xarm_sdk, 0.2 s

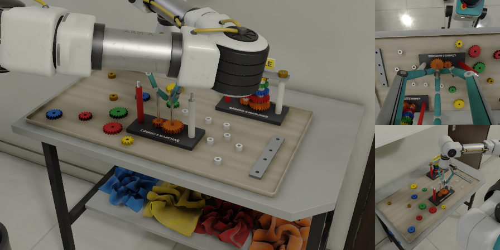R 497 -240 130, -1 0 -100, 44 90 0, 13, tips 0 -14 198, 11 6 198, -11 7 198. Base. Camera -379 -822 739, 71 43 -55, 52 -85 0
arm.set_servo_cartesian([496.8, -240.4, 129.8, -179.8, -0.2, 153.7])
arm.set_gripper_position(64)
arm.move_thumb(0.0, -13.7, 198.2)
arm.move_index(10.7, 6.1, 198.1)
arm.move_middle(-11.1, 6.6, 198.1)
base.move(0.0, 0.0, 0.0)

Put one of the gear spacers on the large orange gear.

arm.set_servo_cartesian([496.3, -240.1, 75.5, -179.8, -0.2, 153.8])
arm.set_gripper_position(0)
arm.move_thumb(0.0, -5.5, 195.2)
arm.move_index(-0.5, -0.4, 193.7)
arm.move_middle(-0.5, -0.1, 193.7)
base.move(0.0, 0.1, 0.0)
